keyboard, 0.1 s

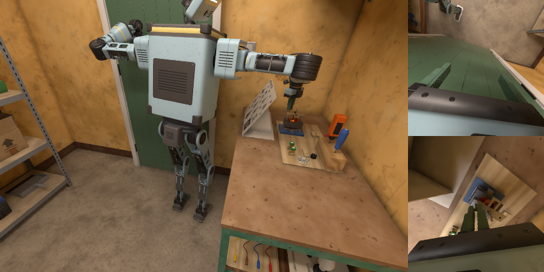R 527 436 1060, 1 100 2, 86 -2 51, 8. L -463 234 1483, 0 100 1, -98 0 19, 110. Base. Camera 602, 1 52 85, 100 -1 0

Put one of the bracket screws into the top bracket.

R> f3 x7
